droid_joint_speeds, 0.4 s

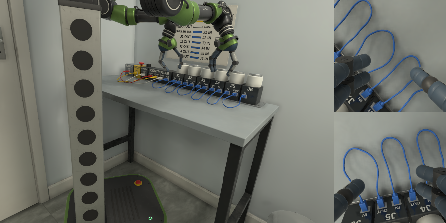R joints -27 -1 100 -35 -95 -92, 448 -92 979, 1 11 -99, -43 90 9, 60, tips 0 -39 145, 12 38 147, -12 38 147. L joints -27 -22 116 5 -114 9, 296 100 962, 30 -15 -94, -89 30 -33, 46, tips 0 32 145, 12 -31 146, -12 -31 146. Torso joints 828. Base. Camera -99 -835 1062, 36 88 -32, 93 -35 8

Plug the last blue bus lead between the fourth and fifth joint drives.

done
